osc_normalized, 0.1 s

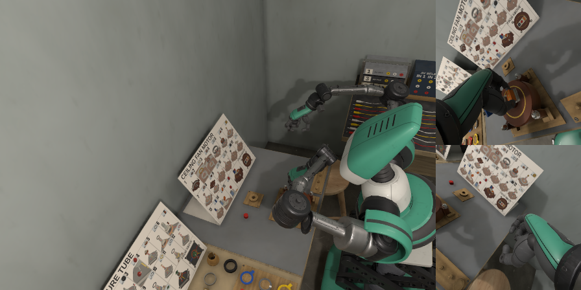R 468 -285 173, -5 17 -98, 97 25 -1, 18, tips 17 24 107, 17 70 108, 6 44 74, -10 40 66, -22 40 59. L 404 -17 102, -4 24 -97, -100 -6 2, 11, tips 14 -29 124, 15 -65 126, 7 -44 64, -10 -43 57, -22 -42 52. Base. Camera 238 836 1235, 37 -62 -70, -91 -39 -13

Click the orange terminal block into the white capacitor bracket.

[0.000, 0.000, 0.000, 0.000, 0.000, 0.000, 0.61, 0.000, 0.000, 0.000, 0.000, 0.000, 0.000, 0.000, 0.000, 0.000, 0.000, 0.000, 0.000, 0.000, 0.000, 0.000, 0.000, 0.000, 0.000, 0.000, 0.000, 0.000, 0.75, -0.003, 0.051, 0.010, -0.007, -0.049, 0.013, 0.000, 0.000, 0.000, 0.000, 0.000, 0.000, 0.000, 0.000, 0.000, 0.000, 0.000, 0.000]
